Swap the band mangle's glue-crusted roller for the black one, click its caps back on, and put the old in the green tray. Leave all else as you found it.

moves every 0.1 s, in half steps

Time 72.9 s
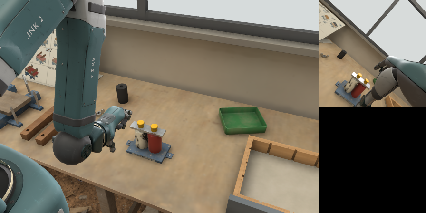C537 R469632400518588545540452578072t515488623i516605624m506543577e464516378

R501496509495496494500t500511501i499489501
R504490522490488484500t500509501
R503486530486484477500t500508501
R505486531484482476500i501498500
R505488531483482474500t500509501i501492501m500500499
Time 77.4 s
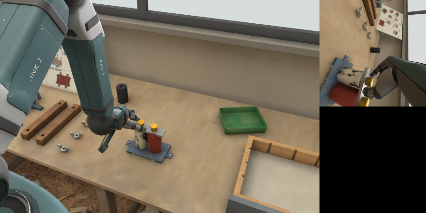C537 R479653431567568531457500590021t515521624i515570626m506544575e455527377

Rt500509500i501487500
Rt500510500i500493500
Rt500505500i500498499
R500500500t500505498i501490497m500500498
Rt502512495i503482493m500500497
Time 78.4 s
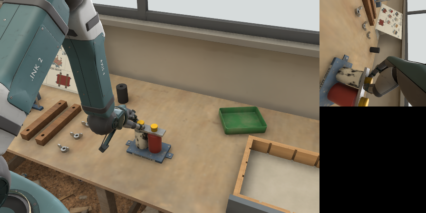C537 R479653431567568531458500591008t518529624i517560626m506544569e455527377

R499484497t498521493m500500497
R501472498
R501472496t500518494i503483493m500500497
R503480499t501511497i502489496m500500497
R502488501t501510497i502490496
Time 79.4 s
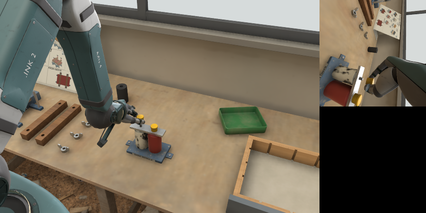C537 R479647430567568531458500591008t516529624i516559625m506545563e454522373

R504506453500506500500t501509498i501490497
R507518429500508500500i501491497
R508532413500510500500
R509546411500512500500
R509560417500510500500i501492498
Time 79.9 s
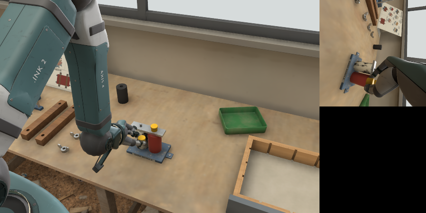C537 R481653412568568527464500593009t516529624i516559625m506545563e459527374

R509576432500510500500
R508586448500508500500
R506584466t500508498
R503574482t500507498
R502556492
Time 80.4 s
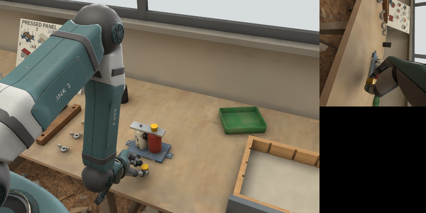C537 R483674399570568522470500595008t515529624i516560626m506545563e468551382

R501538498500500500500
R500520500
Rt501510498i502489497
hold
hold
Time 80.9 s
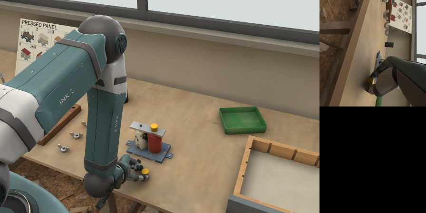C537 R483680399570568522470500595008t515529624i516559626m506545563e469556384

R500500500t500508498i501492497
R500502500t500503499i500497499
Rt500499500i500501500
Rt501497500i500503500
Rt500495500i499505500
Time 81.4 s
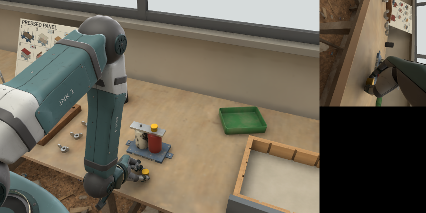C537 R483680399570568522470500595011t515527624i516561626m506545563e469557384

Rt500490500i499513499m500498503
Rt500494500i500510500m500499504
R500490500t500495500i500508500m500499508
R500468500t500486500i500515500
R502442507t500488500m500500506
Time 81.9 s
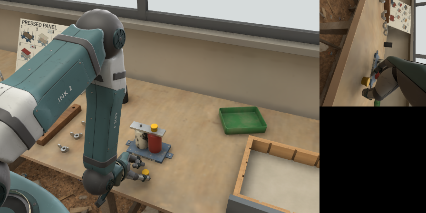C537 R483677399570568522470500595028t515517624i515576626m506543570e468553383

R505418518
R508406534500498500500m500500502
R514408550500496500500m500500501
R517418566500496500500
R520430577500496500500
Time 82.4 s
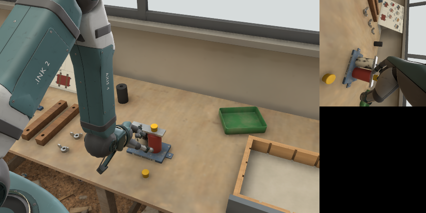C537 R486652412569568524467500594042t515508624i515585625m506543574e462527374

R519448579500496500500
R515474565
R512494543500498500500
R506500521
R500500506
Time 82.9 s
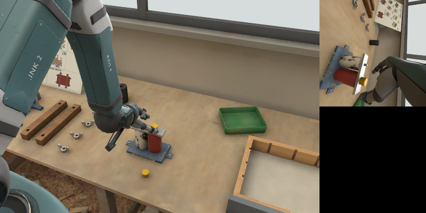C537 R489647424569568525465500594042t515508624i515585625m506543574e459522371

hold
hold
R506514502t500510500i500491500
R510528503500502500500t500512500i500488500
R511530504t500512500i500488500
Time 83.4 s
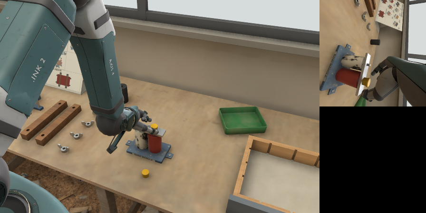C537 R490651425569568525466500594028t515517624i515576626m506543574e460525373

R510522503t500509500i500488500
R504512501t500508500i500488500
Rt500509500i501487500
Rt500510500i500494500
Ri500496500
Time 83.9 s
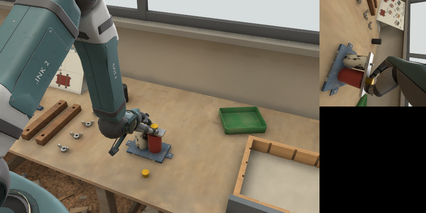C537 R491653425569568525466500594010t515528625i515562626m506543574e461528374

Rt501503499i501493498
Rt501510496i502484494m500500497
Rt502518493i504477490
R501498498i504479491m500500497
R501496498t502521493i504478491m500500497
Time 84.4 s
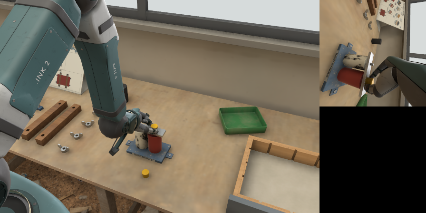C537 R491653426569568525466500594008t516529624i516560625m507544571e461528374

R499492497m500500497
R499486497t501520494m500500497
R499480497m500500497
R499472497
R501476498t501520493m500500497
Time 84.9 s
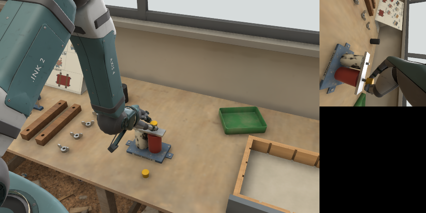C537 R491649425569568525466500594008t515529624i516559625m507544567e460524372

R502480501
R500488500t502521493i504480492m500500497
R500494500
hold
Rt505521493m500501499
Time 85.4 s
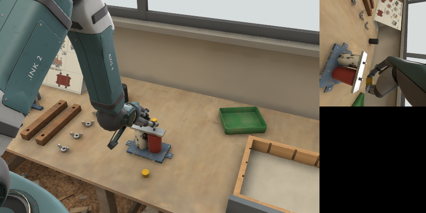C537 R491647425569568525466500594006t511530623i523557625m507544563e459522371

R497500497t507518494i497482492
R481502486500498500500t508516495i496484493
R462508474500496500500t508514496i496486494
R439518460500492500500t507514496i498488495
R426532450500488500500t505514496i501490496
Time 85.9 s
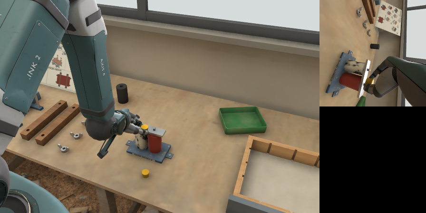C537 R481650419568568528462500592009t518528624i516558625m507545563e457522372

R426546450500488500500t502514497i502490497
R433560454500488500500t500513497
R443576461500490500500i501490497
R456586472500492500500
R472584483500494500500
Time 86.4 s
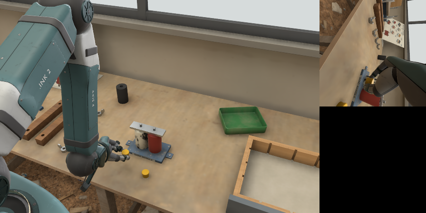C537 R466669408565568534453500588009t517529624i516560625m507545563e454541384

R484574491t501511497
R493556496t500511497
R496538499
R498520499
R500506500500500500500
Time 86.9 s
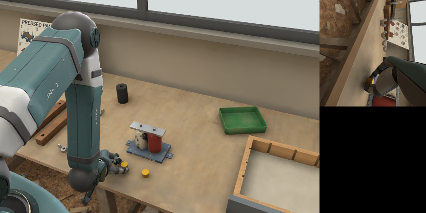C537 R465680408565568535452500588009t517529624i516560625m507545563e454556389

hold
hold
R500500500t500508498i501492498
R500502500t500503499i500497499
Rt500499500i500501500
Rt500497500i500503500
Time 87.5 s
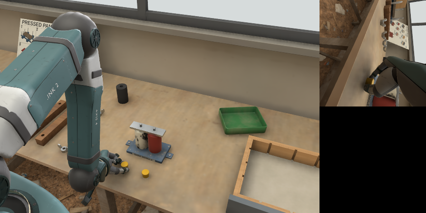C537 R465680408565568535452500588010t516528624i515561626m507545563e454556389

Rt501495500i500505500
Rt500492500i500511500m500499505
Rt499493500i500509500m500499504
R500498500t499494500i500505500m500498507
R500478500499504504500t499493500i500508500m500500506
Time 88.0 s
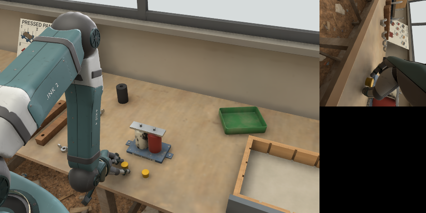C537 R465680408565568535452500588023t516520624i515571626m507544567e454556389

R502454501499508510500t499496500m499500506
R506440506498514518500
R512438510496520526500m500500502
R514440515497524529500
R517444518497526529500m500500501
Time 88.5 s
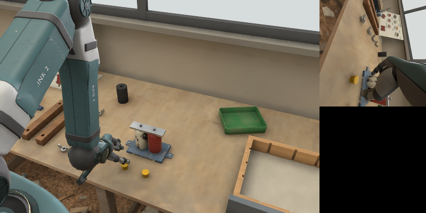C537 R466666409555579525466494594031t515515624i515578626m506543574e454536382

R523450520495526528500
R524454522495526528500
R526458525498528527500
R530462526498528527500
R532464527499528525500
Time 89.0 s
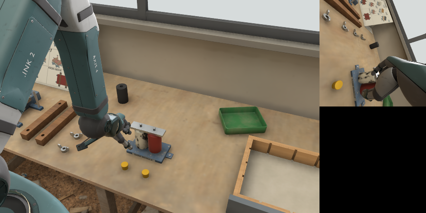C537 R472654415537592510493492599031t515515624i515578626m506543574e454519371

R533466529499528525500
R535472530497528524500
R536476532497530524500
R541482536499530523500
R543488536499530523500
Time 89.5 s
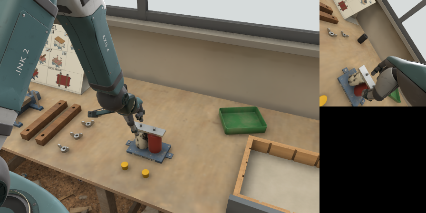C537 R479648422519598501519495598031t515515624i515578626m506543574e456514365

R538506533498528520500
R528520523499522516500
R517520514499514510500
hold
hold
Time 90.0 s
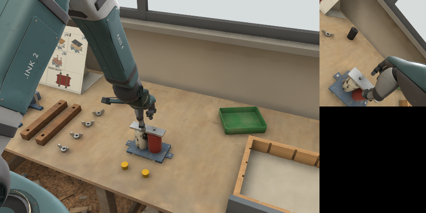C537 R486650429504600497538501593031t515515624i515579626m506543574e460518367

hold
R501514498t500505500i500495500
R501528498
R500530500t500505500i500494500
R500522500t500504500i500494500
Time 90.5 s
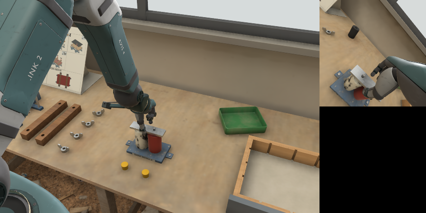C537 R486654428504600498538501593025t515519624i515574626m506543574e461521369

R500512500t500504500i500494500
Ri500494500
Rt500504500i500494500
Rt500504500i500494500
Rt500503500i500496499
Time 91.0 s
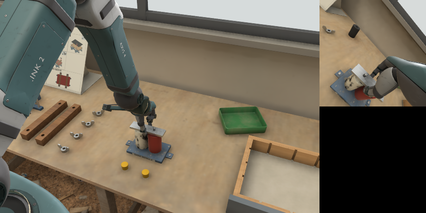C537 R486656428505600498538500593017t515523625i515567626m506543574e461522370

Rt501508498i501491497m500500498
Rt501513496i502486495m500500497
Rt501514496i502486495m500500497
R501496498t501515497i502485496m500500497
R501476498m500500497
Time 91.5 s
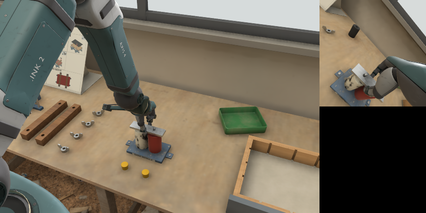C537 R486655428505600498538501593016t516525624i516566625m506543570e461522370

R497456495m500500497
R488462477m500500497
R477486453500500500500
R469516432m500500497
R462542419
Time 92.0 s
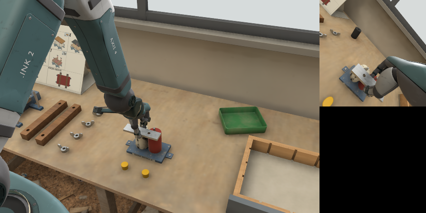C537 R481652417505600498538500593016t516524624i516566626m506543566e459515365

R462564419m500500497
R469576432500502500500
R479582454
R487576473m500501499
R495558488
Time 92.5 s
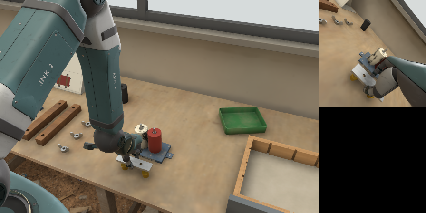C537 R475670404505600498539500592016t516524624i516566626m506544563e464529374

R499540496
R500520500
hold
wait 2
R500500500t500507498i501492498
R500502500t500499500i500499500
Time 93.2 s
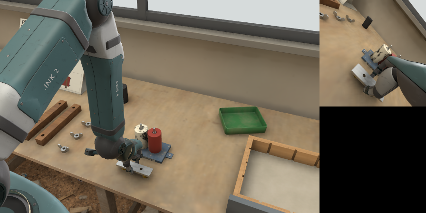C537 R475676403505600498539500592017t515524624i516566626m506544563e465535377

Rt500498500i500502500
Rt500496500i500504500
Rt500493500i500510500m500499503
Rm500500506
Rt500498500i500505500m500499507
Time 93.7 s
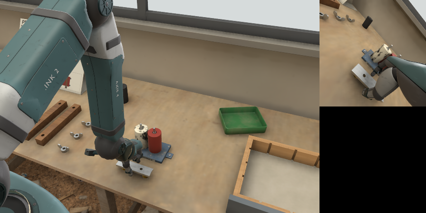C537 R475676403505600498539500592029t515516624i515576626m506544567e465535377

R500496500t500497500i500505500m500500506
R500478500499494496500t500491500i500510500m500500505
R499460502500488492500
R496452505500482485500m500500502
R497454510502476480500
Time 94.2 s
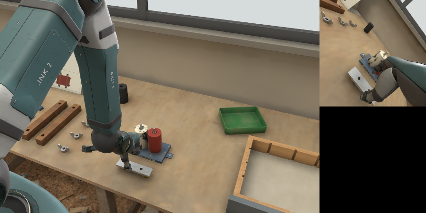C537 R475668404513599499529497596042t515508624i515586626m506544573e463529374

R498458514501472477500m500500501
R498464518501472477500
R497468522501472477500
R499472525501472475500
R500476527501472475500
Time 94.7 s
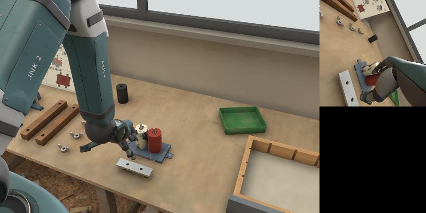C537 R475658410534594507501492600043t515507624i515586626m506544574e458522371

R499478529501474475500
R499480531501474475500
R499484531501474475500
R499488535502474473500
R499490535502476473500
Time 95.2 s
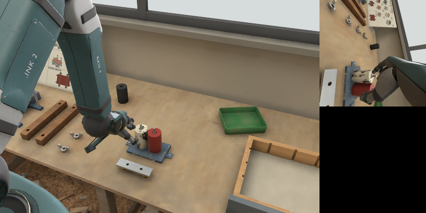C537 R476654418551584517478493597043t515507624i515586626m506544574e455522372

R501492538502476473500
R502498540502476473500
R503508539501480475500
R501516532502484480500
R501512517502490488500
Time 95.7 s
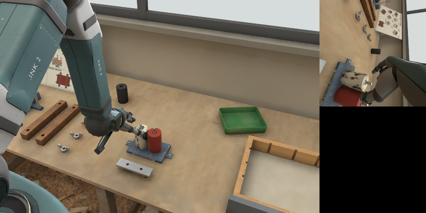C537 R477654429565570530458500591043t515507624i515586626m506544574e454527377

hold
hold
hold
R505516504500500500500t500505500i500497500
R510530507500502500500
